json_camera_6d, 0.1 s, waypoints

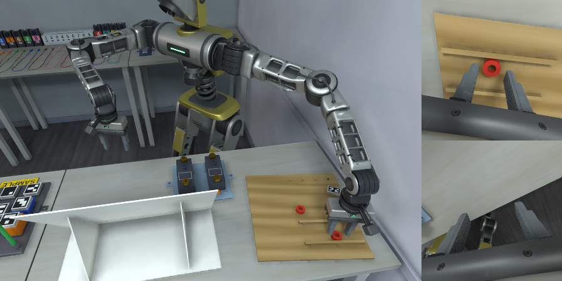R -343 21 1000, 2 77 63, -99 -6 11, 68. L 380 266 813, 3 78 63, -99 -4 9, 39. Base. Camera 772, -2 -77 -63
{"right": {"position": [-0.343, 0.021, 1.000], "rotation": [-0.121, 0.630, -0.767, -0.992, -0.059, 0.109], "gripper": 0.068}, "left": {"position": [0.380, 0.266, 0.813], "rotation": [-0.100, 0.630, -0.771, -0.995, -0.043, 0.093], "gripper": 0.039}, "base": [0.000, 0.000, 0.000]}

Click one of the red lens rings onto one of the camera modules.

{"right": {"position": [-0.343, 0.021, 1.000], "rotation": [-0.124, 0.630, -0.767, -0.992, -0.063, 0.109], "gripper": 0.068}, "left": {"position": [0.381, 0.280, 0.824], "rotation": [-0.101, 0.629, -0.770, -0.994, -0.044, 0.095], "gripper": 0.039}, "base": [0.000, 0.000, 0.000]}
